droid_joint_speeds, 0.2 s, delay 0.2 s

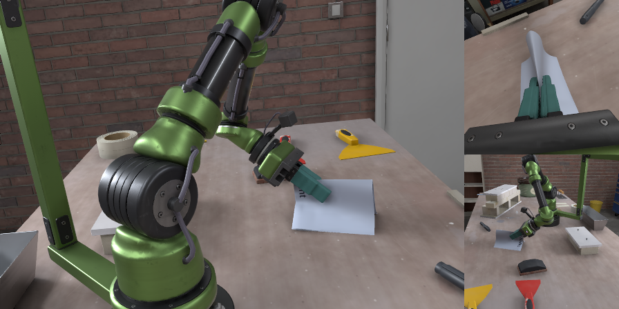R joints -2 45 35 112 -110 101 -60, 398 34 57, 28 -77 -57, -93 -37 6, 7. Camera -258 -422 424, 65 69 -33, 70 -71 -10

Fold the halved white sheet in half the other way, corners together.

[-0.15, -0.09, -0.20, -0.21, 0.25, 0.32, -1.00, 0.95]
